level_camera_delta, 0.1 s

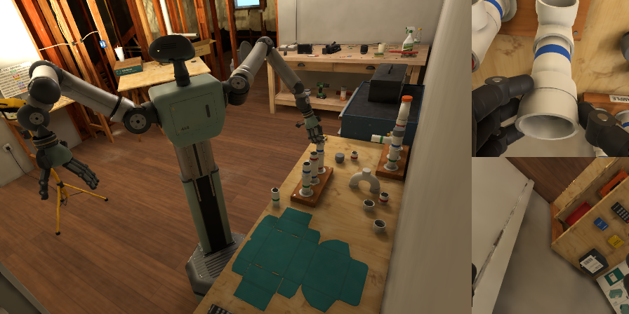R -588 497 671, 5 99 -15, 96 -1 28, 126, tips 0 -75 145, 23 74 147, 0 74 147, -23 74 147. L 370 842 1362, 37 90 -25, 53 2 85, 45, tips 0 30 144, 23 -23 145, 0 -33 147, -23 -27 146. Base. Camera 1102, -7 55 83, 99 13 0

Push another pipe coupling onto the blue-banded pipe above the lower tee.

R500500500m500500500r500500500 L500506501500500500485t500476492i500507498m500520495r500513497 B500500500
